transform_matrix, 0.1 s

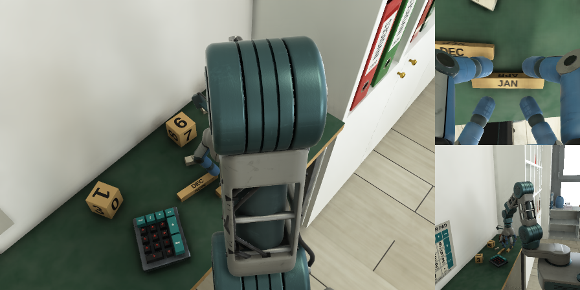R 417 -208 42, 0 0 -100, -83 -55 0, 52, tips 0 -36 157, 36 0 157, 0 35 158, -35 0 158. Camera 145 165 765, 37 -45 -81, -79 -61 -3
matrix: 0.553 -0.833 0.004 0.417 -0.833 -0.553 -0.002 -0.208 0.004 -0.002 -1.000 0.042; gripper: 0.052; thumb: 0.000 -0.036 0.157; index: 0.036 0.000 0.157; middle: 0.000 0.035 0.158; ring: -0.035 0.000 0.158

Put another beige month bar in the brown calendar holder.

matrix: 0.552 -0.834 0.004 0.409 -0.834 -0.552 -0.003 -0.207 0.005 -0.002 -1.000 0.033; gripper: 0.042; thumb: 0.000 -0.031 0.157; index: 0.033 0.000 0.157; middle: 0.000 0.029 0.158; ring: -0.031 0.000 0.158
